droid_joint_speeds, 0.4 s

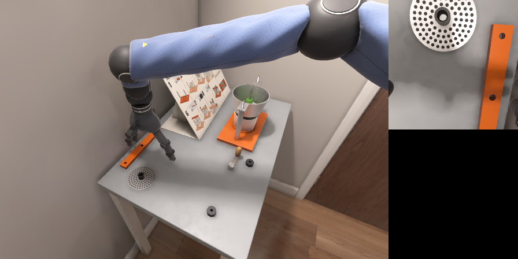R joints 102 -4 -119 53 -72 26 121, 963 102 55, 2 0 -100, 90 44 1, 152, tips 0 -91 177, 15 89 178, -15 89 178. Torso joints 561. Base. Camera 453 280 618, 59 -44 -68, -60 -80 -1

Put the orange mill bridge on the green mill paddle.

[0.22, 0.38, -0.04, 0.72, 0.63, -0.59, -0.36, 0.17, 0.000, 0.033, 0.002, 0.000, -0.027, 0.001, 0.000, -0.027, 0.001, 0.000, 0.000, 0.000, 0.000]
